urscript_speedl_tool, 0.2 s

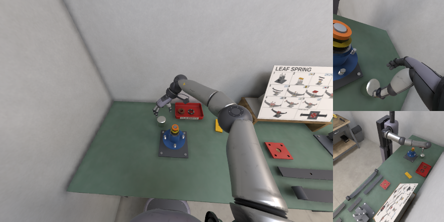R -19 487 416, 0 100 -1, -94 0 -33, 70, tips 12 -2 104, 20 80 105, 6 80 106, -8 34 55. Base. Head 4 49. Camera 645, 0 75 66, 100 0 0

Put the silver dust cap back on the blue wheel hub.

speedl(in_tool([-0.071, 0.022, 0.175, 0.00, 0.01, 0.93]), a=5)
rq_move(33)
set_thumb([0.000, 0.000, 0.000])
set_index([0.000, 0.000, 0.000])
set_middle([0.000, 0.000, 0.000])
set_ring([0.000, 0.000, 0.000])
set_base([0.000, 0.000, 0.00])
set_head([0.00, 0.00])
